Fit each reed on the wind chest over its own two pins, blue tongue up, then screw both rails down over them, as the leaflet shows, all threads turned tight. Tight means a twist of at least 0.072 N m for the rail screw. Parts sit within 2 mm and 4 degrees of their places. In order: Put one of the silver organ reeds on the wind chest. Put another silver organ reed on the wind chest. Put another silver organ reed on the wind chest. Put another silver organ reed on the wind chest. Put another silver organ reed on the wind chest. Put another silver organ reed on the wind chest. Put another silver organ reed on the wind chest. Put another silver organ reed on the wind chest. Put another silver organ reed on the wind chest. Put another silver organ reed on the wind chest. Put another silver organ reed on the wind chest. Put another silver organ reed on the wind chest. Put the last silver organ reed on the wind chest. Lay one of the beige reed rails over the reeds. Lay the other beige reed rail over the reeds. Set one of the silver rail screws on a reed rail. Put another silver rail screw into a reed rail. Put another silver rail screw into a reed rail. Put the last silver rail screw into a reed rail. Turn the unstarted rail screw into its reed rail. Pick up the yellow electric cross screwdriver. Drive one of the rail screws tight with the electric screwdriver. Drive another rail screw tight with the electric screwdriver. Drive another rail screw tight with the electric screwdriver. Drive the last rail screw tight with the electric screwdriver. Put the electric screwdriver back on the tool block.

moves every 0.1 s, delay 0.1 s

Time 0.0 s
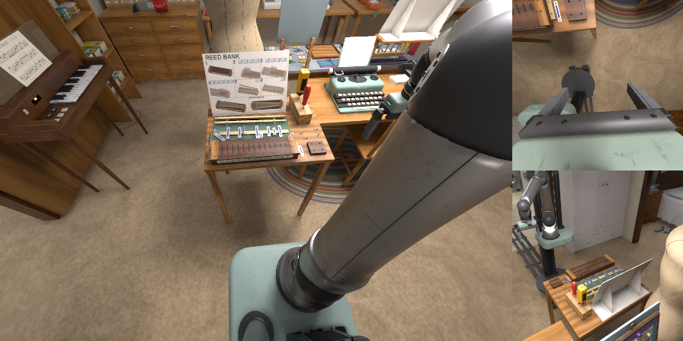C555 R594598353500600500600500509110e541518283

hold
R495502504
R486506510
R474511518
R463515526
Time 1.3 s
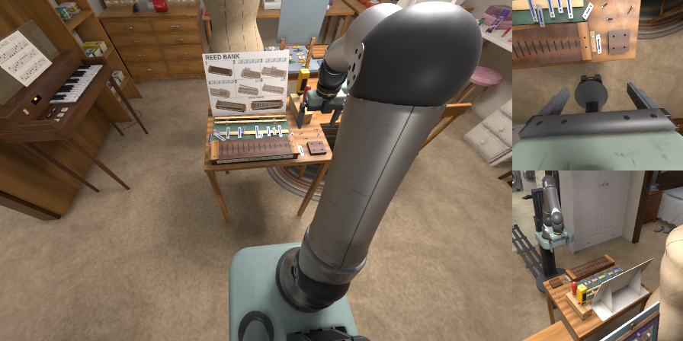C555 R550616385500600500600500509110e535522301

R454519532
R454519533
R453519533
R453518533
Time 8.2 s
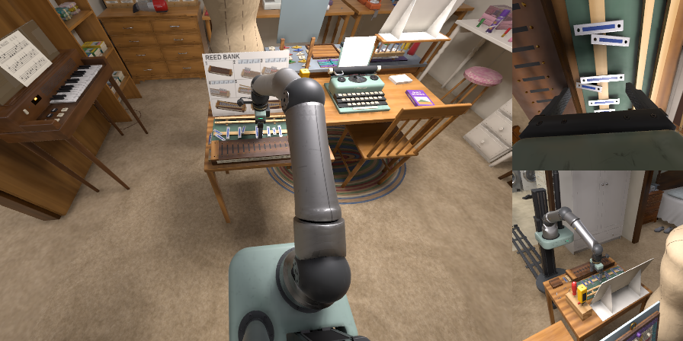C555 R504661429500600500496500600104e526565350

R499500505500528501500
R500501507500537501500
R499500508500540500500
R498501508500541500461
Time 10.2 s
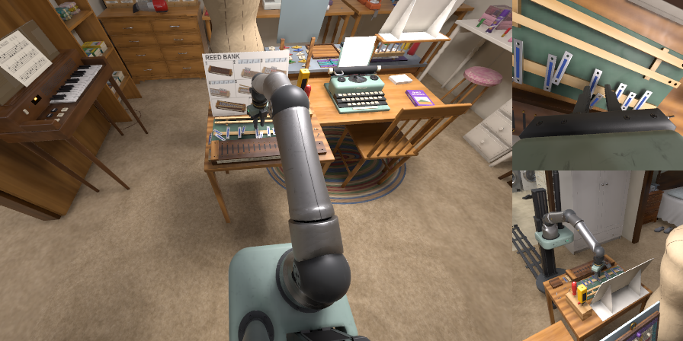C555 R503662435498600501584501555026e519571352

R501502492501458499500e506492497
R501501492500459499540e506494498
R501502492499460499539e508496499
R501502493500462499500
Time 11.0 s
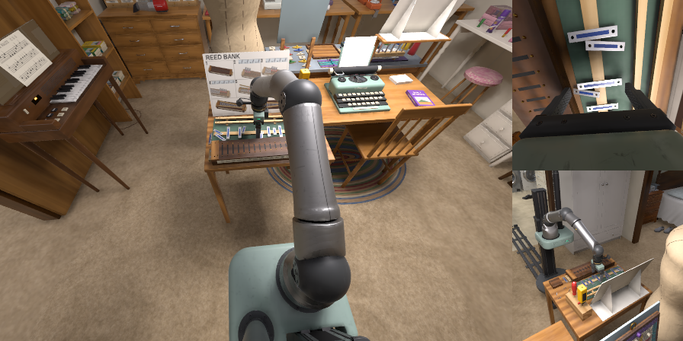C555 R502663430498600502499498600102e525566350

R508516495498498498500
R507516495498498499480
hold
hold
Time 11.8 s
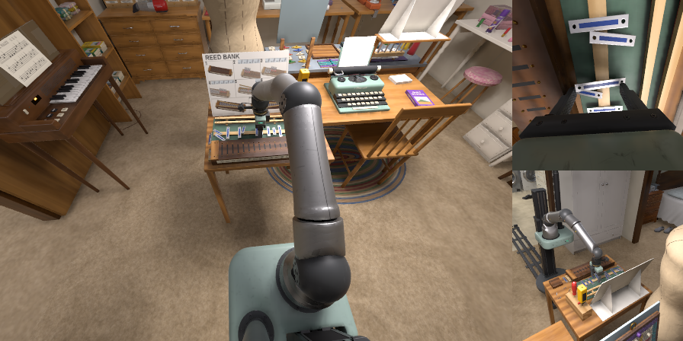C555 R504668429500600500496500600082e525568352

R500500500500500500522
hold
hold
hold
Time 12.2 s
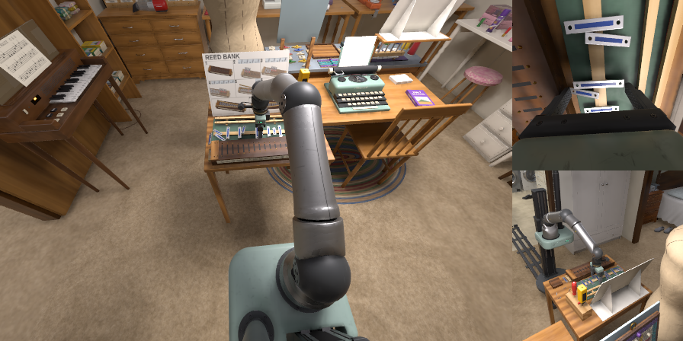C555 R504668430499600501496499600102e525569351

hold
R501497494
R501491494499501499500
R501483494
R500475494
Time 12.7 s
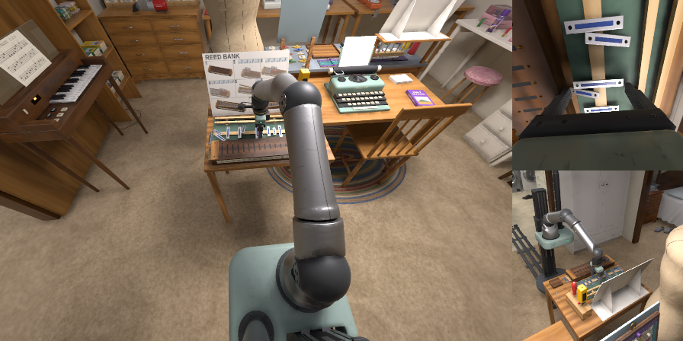C555 R504667430500600502496498600102e525568350

R500479493
R500488493496500500500
hold
hold
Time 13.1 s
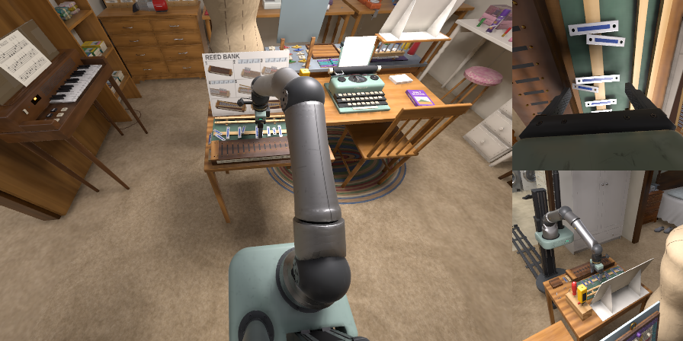C555 R504662430499600504496496600102e526564349

R500495496495508499500
R500495498495518500500
R498496501496529501500
R499501507497538501500
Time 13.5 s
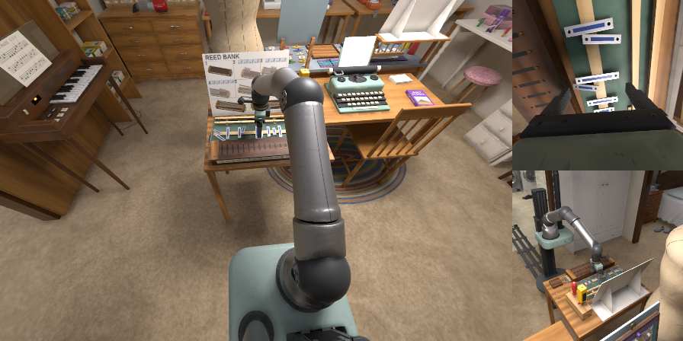C555 R504660431499600502509498600104e525564349

R498503508498542501500
R498501509499542501461
R499501509499542501500
R499501510500542501460
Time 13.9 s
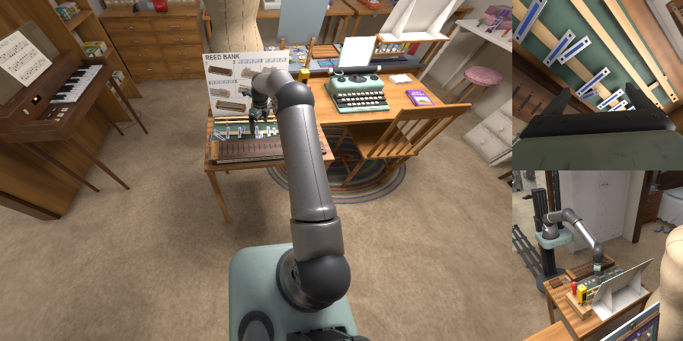C555 R503661434498600501564501577098e520569351

R499502509500541501460
R499501509500538502468
R499501507500529501500
R499500504500519501500
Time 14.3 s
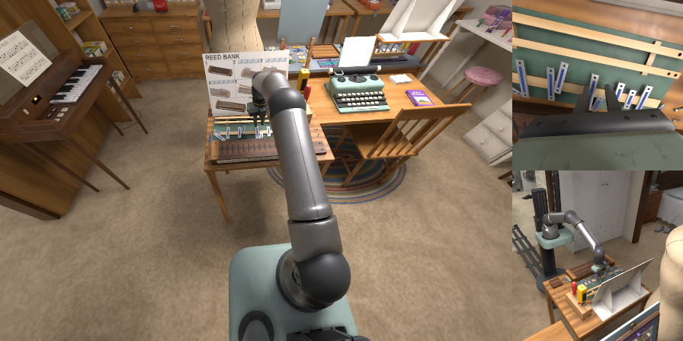C555 R503661438497600501597503526026e517573353

R500500502500509501500
R501500501500503500500
hold
R500500500
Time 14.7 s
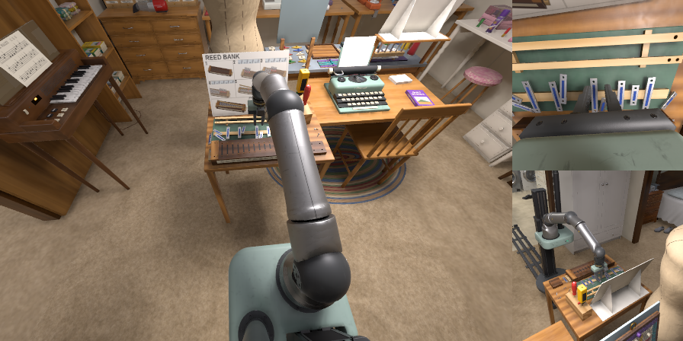C555 R503661439497600502600503508026e516574353

hold
hold
R500500498500492500500
R500500496500483499500
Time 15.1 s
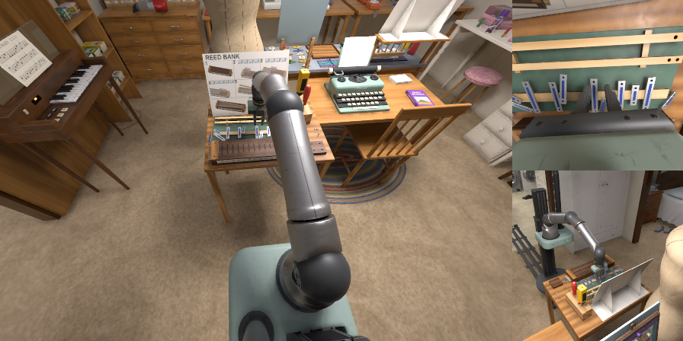C555 R503661439497600502600503508026e516574353

R501499493500472499500
R501499491500463499500
R502499490501459499500
R501500490500459499539
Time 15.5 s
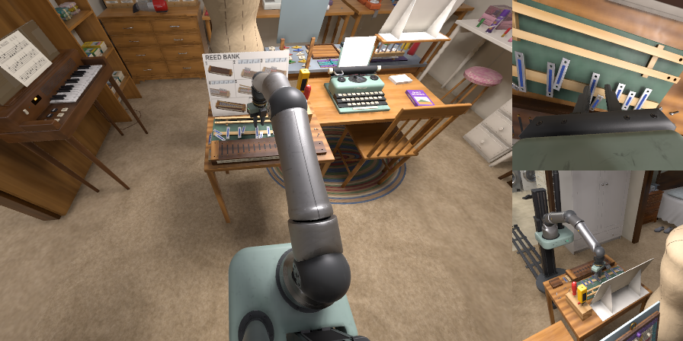C555 R503661436498600501589502546026e518571352

R501499490500459499500
R501500490500458499540
R501499490500459499540
R501499490500463499538
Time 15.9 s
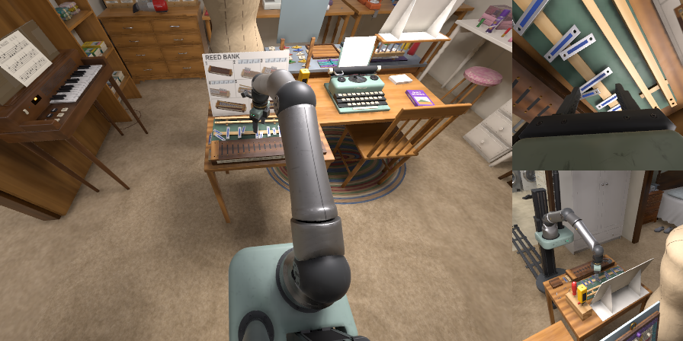C555 R503661432499600500544500590066e522567351

R501500493500472499500
R500500496500482500500
R500500498499491500500
hold
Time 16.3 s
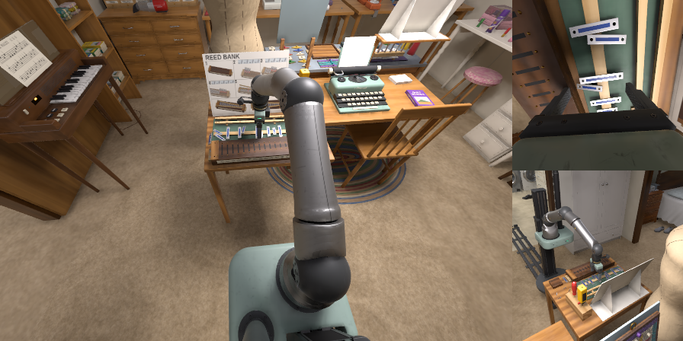C555 R504661429500600500502500600104e526565350

hold
R499500502500508500500
R499500504500517500500
R499501507500528500500
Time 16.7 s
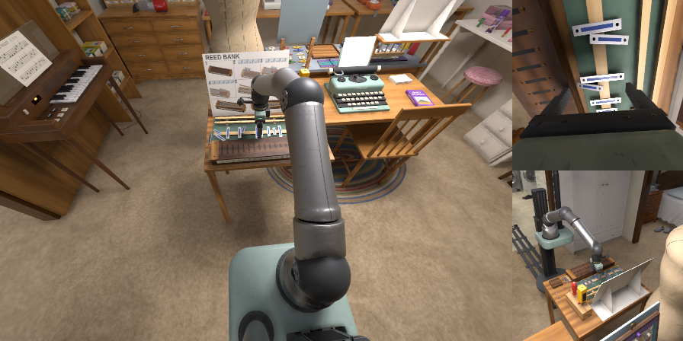C555 R504661429500600499504501600104e525565350

R499501509501537501500
R499501510501540501500
R499501510500541501461
R498501510499542501500
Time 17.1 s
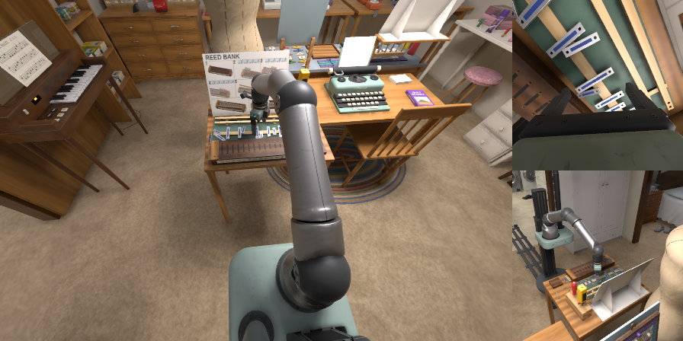C555 R503661433499600500552500585104e522568351

R499500510500542501460
R499500510500540501461
R499500509500537501500
R499501507499529500500
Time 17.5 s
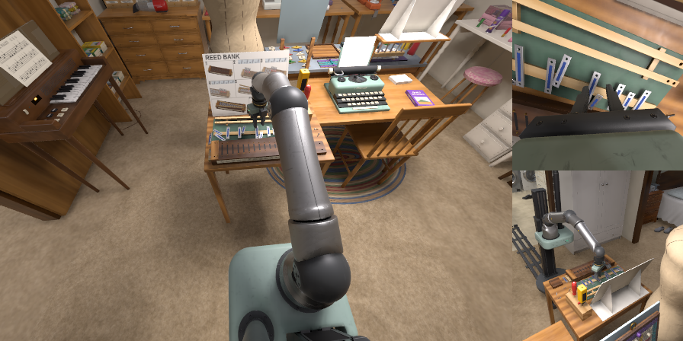C555 R503661437498600501592502538026e518572352

R499501504499519500500
R500500503500509500500
hold
R500500500
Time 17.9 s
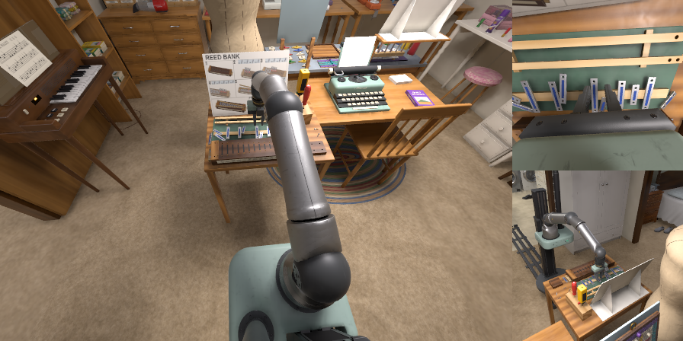C555 R503662439498600501600502508026e516575353

hold
R500500500500498500500
R500500498500492500500
R501501496500484500500
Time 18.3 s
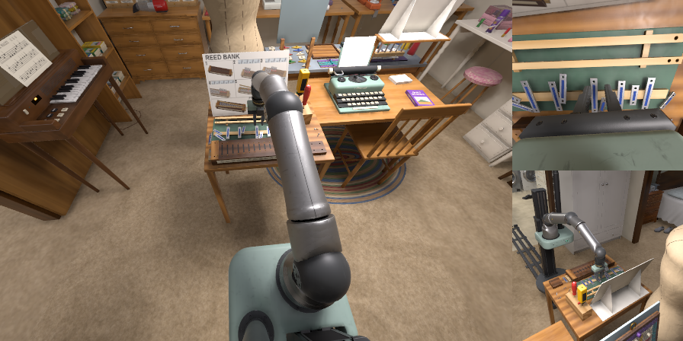C555 R503662439498600501599502511026e516575353

R501501493501473500500
R501502491501463499500
R501500490500459499500
R501502490500458499539
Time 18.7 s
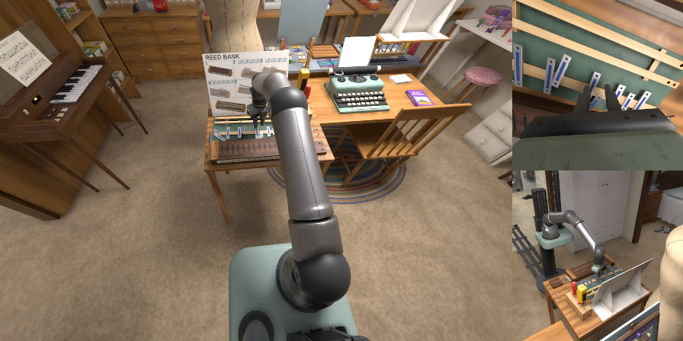C555 R503662436498600501585501553026e518572352

R502501490500458499500
R501501490500459499540
R501502490500460499539
R501503491500462500500
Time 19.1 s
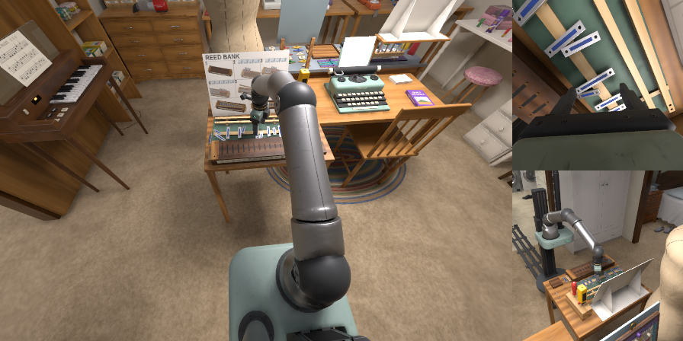C555 R503663431500600500537500593096e522568351

R501503493500472500500
R506505492499481498500
R510510493498489498500
R513515493
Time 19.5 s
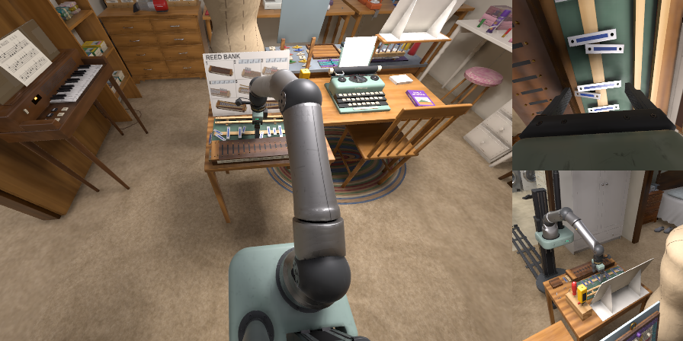C555 R501663430498600502501498600101e525566350

R513516493
R509515493498498497480
hold
R506510496501498499500
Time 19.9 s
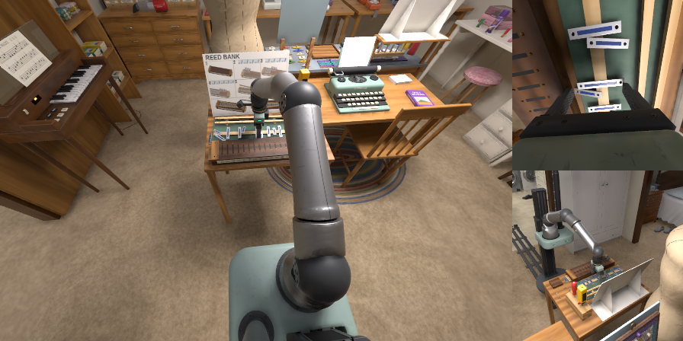C555 R503667429500600498500502600082e525568351

hold
hold
hold
hold
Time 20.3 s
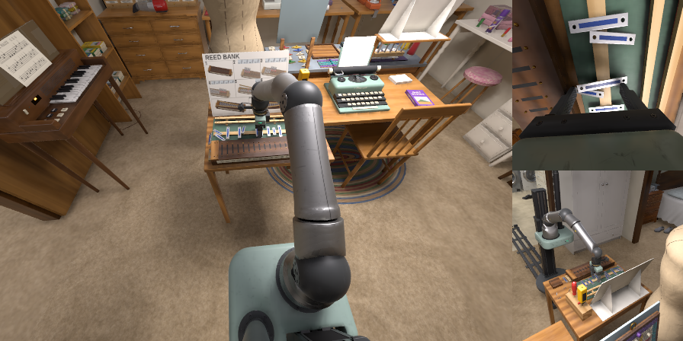C555 R504667429500600500499500600081e526568351

hold
R500496500
R499491501
R496489503500503500500
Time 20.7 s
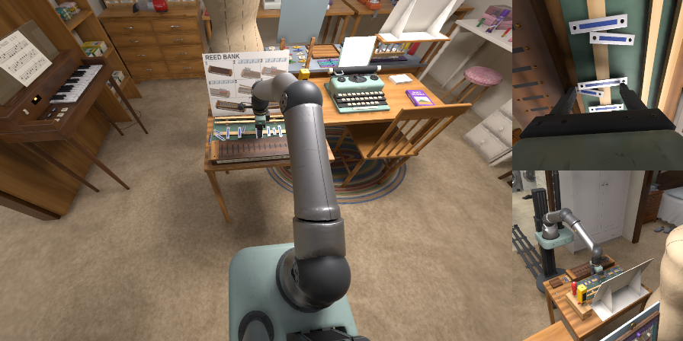C555 R504666429500600500499500600081e526567351

R493490504500505500517
R493490505500506500500
R494491504499505500500
R496494502500503500500
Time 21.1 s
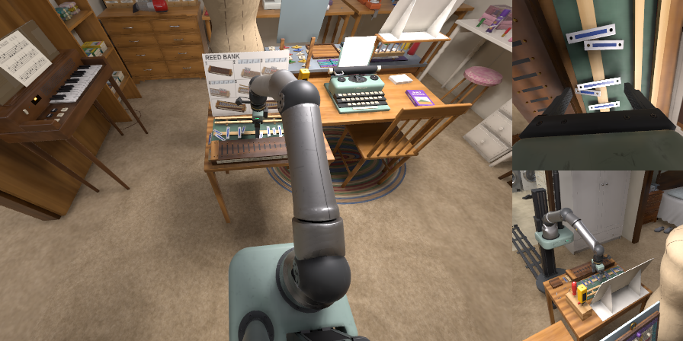C555 R501662431500600500506500600098e524567351

R499500501500501500500
hold
hold
R500499501499508500500
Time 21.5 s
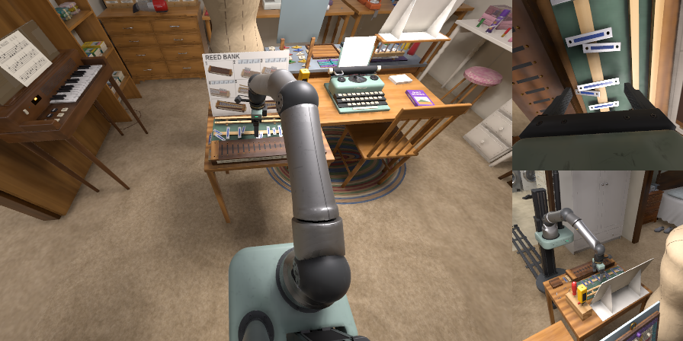C555 R501661431500600500507500600098e523567351

R500499501498517499500
R500499502497528499500
R501498503496537498500
R501498503495540497500
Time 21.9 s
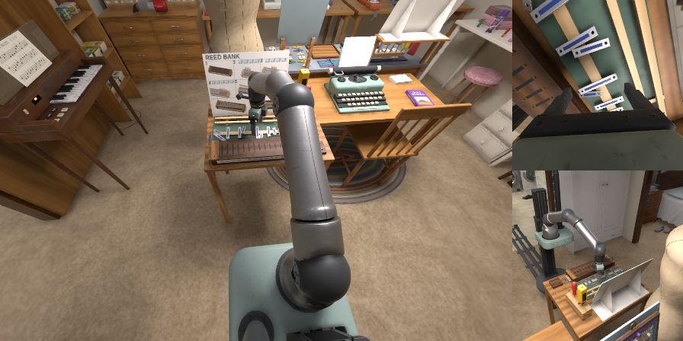C555 R501660432500600496539504592098e521569352

R500498502496541497500
R501498502496540496500
R501498503496537496460
R500500502497529496460
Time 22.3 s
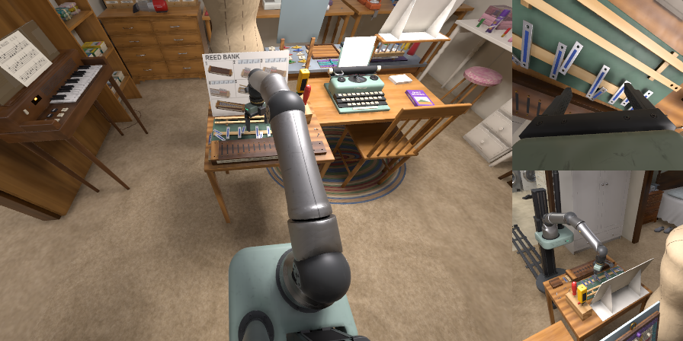C555 R501659433501599489585505553098e517575354

R500499501498519497460
R500500500499509499461
hold
hold
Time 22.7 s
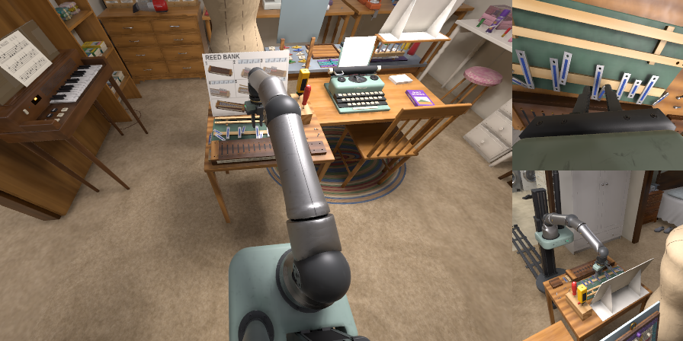C555 R501659433501599486595503530026e516579355

hold
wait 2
R500500500501494501500
R500501500502486502500
R500502499502476503500
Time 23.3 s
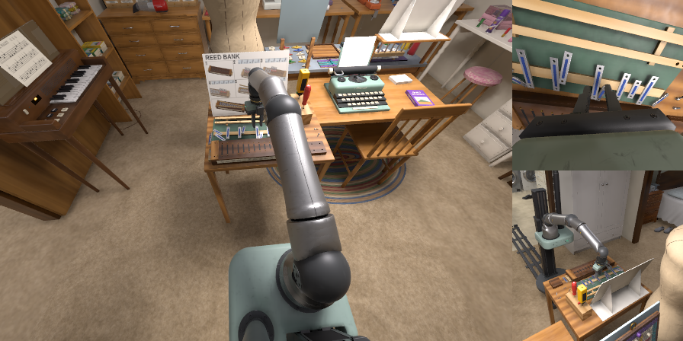C555 R501659433501599487594504534026e516579355

R500503498503468503500
R500503497503464504500
R500503497503463504500
R501504498504463503500
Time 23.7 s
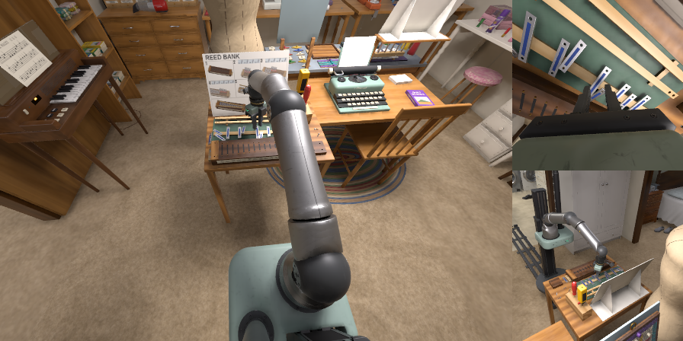C555 R501660433501600491570506571026e518574353

R499503498504463502540
R500504498503464502540
R500504498503467501540
R500503498503476501540
